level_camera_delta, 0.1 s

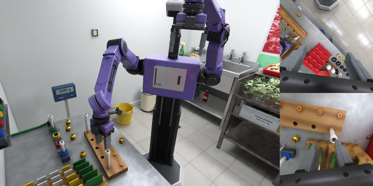R -139 532 558, 0 100 0, 81 0 -59, 42. L 176 123 622, 0 100 0, 96 0 -28, 94. Base. Camera 704, 2 44 90, 100 -4 0

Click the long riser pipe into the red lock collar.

R519501489500500500500 L500500500 B500500500
